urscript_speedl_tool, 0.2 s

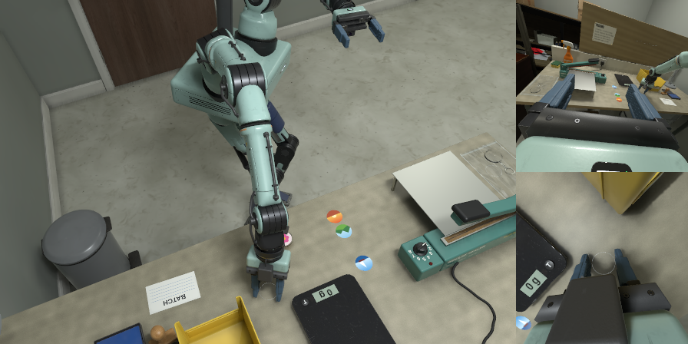R -41 952 430, -8 94 -33, -98 0 21, 46. L 252 658 1036, 25 7 -97, -97 -5 -25, 94. Camera 968, -5 76 65, 100 7 0

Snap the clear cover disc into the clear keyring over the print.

speedl(in_tool([0.000, 0.000, 0.000, 0.00, 0.00, 0.00]), a=5) # right
rq_move(144) # right
speedl(in_tool([0.000, 0.000, 0.000, 0.00, 0.00, 0.00]), a=5) # left
rq_move(0) # left
